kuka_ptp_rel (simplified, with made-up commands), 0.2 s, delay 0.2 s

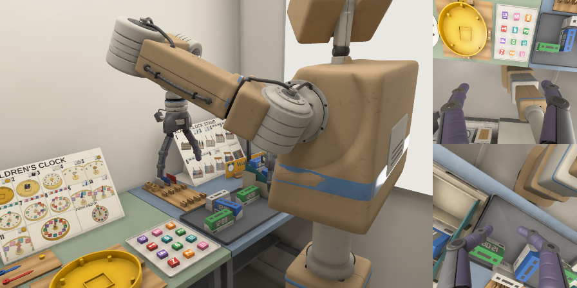R joints 86 38 -111 109 -70 -12 49, 334 -278 105, 0 -3 -100, -35 94 -3, 43, tips 0 -30 146, 0 30 146. L joints 118 22 -100 105 -84 25 -99, 368 180 338, 0 0 -100, 0 -100 0, 126, tips 0 75 146, 0 -74 147. Torso joints 664. Base. Camera -223 757 636, 60 -75 -29, -79 -62 -3

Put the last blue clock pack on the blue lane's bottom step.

R: PTP_REL {A1 -0.59, A2 -8.02, A3 0.75, A4 -12.13, A5 0.51, A6 3.68, A7 2.37}
R: GRIP(42.4)
L: PTP_REL {A1 0.14, A2 -0.01, A3 0.07, A4 -0.01, A5 -0.09, A6 0.15, A7 -0.01}
SET_torso({t1 -1.0})
